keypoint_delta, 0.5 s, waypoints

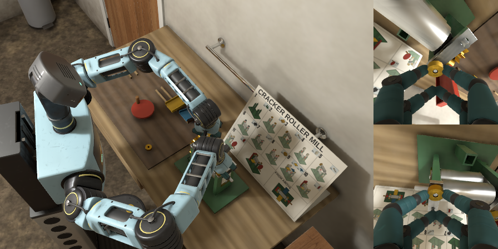R 117 1104 591, 25 94 23, -69 0 73, 18, tips 18 -17 130, 19 17 130, -19 5 126, -19 -5 126. L 71 1106 742, 6 94 34, -98 -1 21, 18, tips 19 16 130, 19 -18 131, -19 -4 126, -19 5 126. Base. Camera 2119, 0 82 57, 100 1 0

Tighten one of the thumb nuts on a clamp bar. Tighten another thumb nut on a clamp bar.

R496499504498500491528499477t501530484i500457469m500472478r500528478 L493499502540501493507500488t500470483i500544468m500529478r500472478 B500500500
